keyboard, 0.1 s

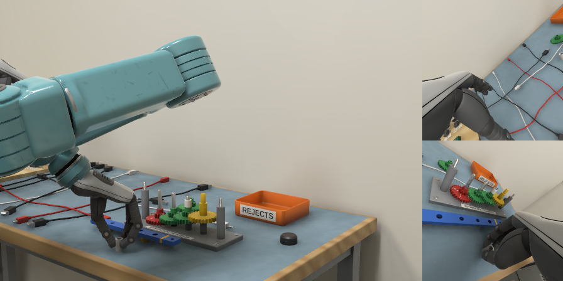R -169 353 971, 7 100 1, 99 -7 12, 4, tips 16 37 124, 25 55 125, 6 56 125. L -449 170 1288, 0 100 0, -62 0 -78, 96, tips 15 12 123, 21 -106 124, 4 -106 125. Base. Camera 375, 0 17 98, 100 1 0

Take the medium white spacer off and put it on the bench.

R> x2 thumb 0 -4 1 index 1 3 1 middle 0 2 1
